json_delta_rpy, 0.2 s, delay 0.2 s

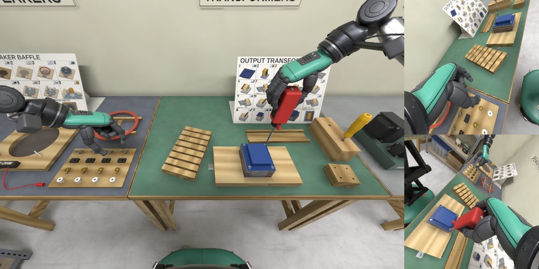R 476 -237 261, -1 -1 -100, 1 100 -1, 36, tips 17 21 124, 21 72 125, 3 72 125, -12 66 122, -28 67 109. L 402 264 165, -12 -12 -99, -71 70 1, 26, tips 15 -18 125, 15 -75 126, 6 -43 74, -10 -40 66, -22 -39 60. Base. Head 0 42. Camera 121 0 516, 68 0 -73, 0 -100 0

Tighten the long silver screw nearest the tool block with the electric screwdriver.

{"right": {"position": {"x": 0.4, "y": 0.1, "z": -4.6}, "grip": 0.22}}
